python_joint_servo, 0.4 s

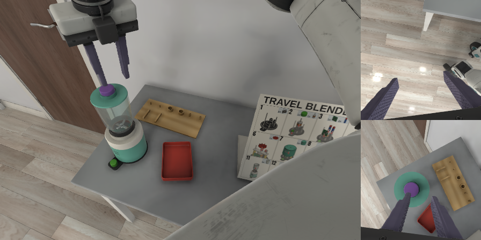R joints 110 22 -92 85 -84 90 59, 534 -78 1107, 23 2 -97, 7 -100 0, 45. L joints 55 68 -48 122 -96 104 18, 371 319 965, 0 0 -100, -50 -86 0, 100. Torso joints 393. Base. Head -30 49. Camera 138 -38 1359, 57 -33 -75, -50 -87 0
right.servo_j([1.912, 0.392, -1.598, 1.492, -1.461, 1.579, 1.031])
right.gripper.move(0.045)
left.servo_j([0.959, 1.195, -0.842, 2.131, -1.673, 1.809, 0.315])
left.gripper.move(0.100)
torso.move(0.393)
base.move(0.000, 0.000, 0.000)
head.move(-0.522, 0.855)

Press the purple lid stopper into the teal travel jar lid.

right.servo_j([1.855, 0.696, -1.596, 1.793, -1.441, 1.577, 0.880])
right.gripper.move(0.049)
